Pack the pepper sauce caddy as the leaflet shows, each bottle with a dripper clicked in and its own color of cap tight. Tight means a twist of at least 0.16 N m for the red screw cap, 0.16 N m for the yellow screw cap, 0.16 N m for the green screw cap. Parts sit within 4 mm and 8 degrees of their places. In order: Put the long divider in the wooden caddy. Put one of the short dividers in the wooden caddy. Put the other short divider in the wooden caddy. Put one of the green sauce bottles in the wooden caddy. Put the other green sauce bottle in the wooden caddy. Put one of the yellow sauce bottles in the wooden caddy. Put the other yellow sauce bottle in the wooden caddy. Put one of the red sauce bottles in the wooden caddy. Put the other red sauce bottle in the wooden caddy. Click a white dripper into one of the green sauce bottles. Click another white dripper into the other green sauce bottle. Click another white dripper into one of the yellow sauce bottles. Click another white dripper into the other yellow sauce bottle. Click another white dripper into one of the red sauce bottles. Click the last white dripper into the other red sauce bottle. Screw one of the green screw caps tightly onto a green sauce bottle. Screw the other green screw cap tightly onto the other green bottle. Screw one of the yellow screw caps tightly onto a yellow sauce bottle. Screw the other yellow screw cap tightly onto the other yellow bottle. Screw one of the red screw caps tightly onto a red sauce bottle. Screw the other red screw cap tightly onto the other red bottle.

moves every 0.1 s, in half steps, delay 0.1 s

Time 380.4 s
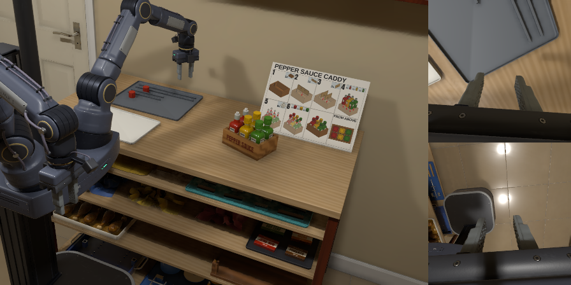C530 R423682473500600500461500408040e359591505 L479701737500600500580500560046e435613679

L419504534500432500500
L418506532500430500500
L418506527500430500500
L415508525502428501500
L416510524502430501500e478500507
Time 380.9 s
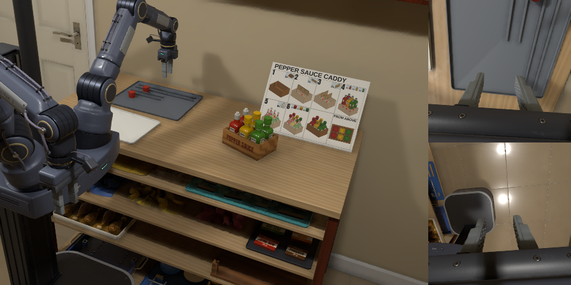C530 R423682473500600500461500408040e359591505 L458703746500600500529500596046e431612680

L416512519500432500500
L412514517501430498500
L413516516501430498500
L414516514500430500500
L415516512500430500500
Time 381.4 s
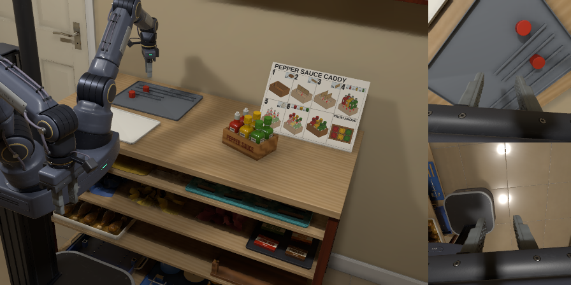C530 R422682473500600500461500408040e359591505 L436707751501600501466500594046e426612682

L418520511500432500500
L426538509500440500500
L443554506500454500500
L467566503500474500500
L487560502
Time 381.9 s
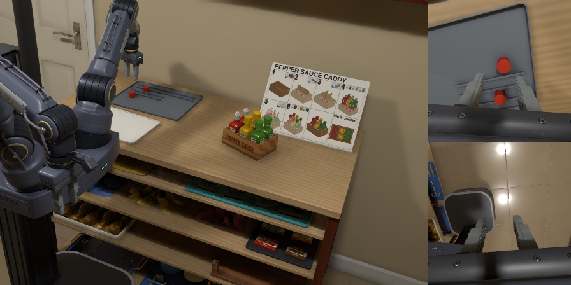C530 R422682473500600500461500408040e359591505 L417715754501600500422500562046e423617686

L500536500e495516513
L501512498
L498498499500500500500
hold
hold
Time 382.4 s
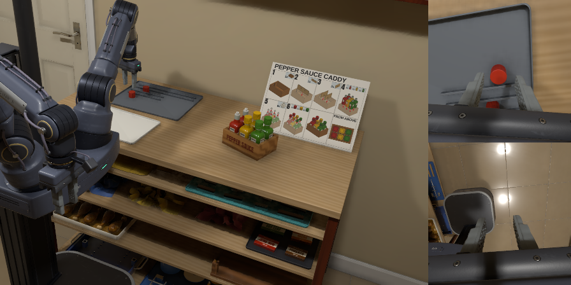C530 R422682473500600500461500408040e359591505 L416723754500600500419500559046e423620690

hold
L499498497
L502508501
L509522509
L510536514
L508542511
